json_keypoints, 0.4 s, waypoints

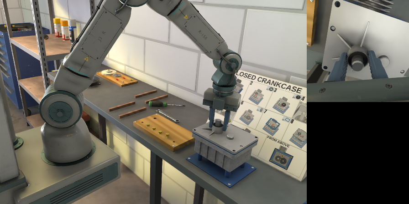R 481 -257 152, 0 1 -100, 35 -94 0, 36. Base. Camera -214 -694 582, 61 68 -40, 75 -66 2
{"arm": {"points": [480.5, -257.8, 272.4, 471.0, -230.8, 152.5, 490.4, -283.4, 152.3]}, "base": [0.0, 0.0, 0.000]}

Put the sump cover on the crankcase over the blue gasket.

{"arm": {"points": [480.0, -257.7, 266.6, 473.0, -238.3, 146.7, 486.8, -275.9, 146.5]}}
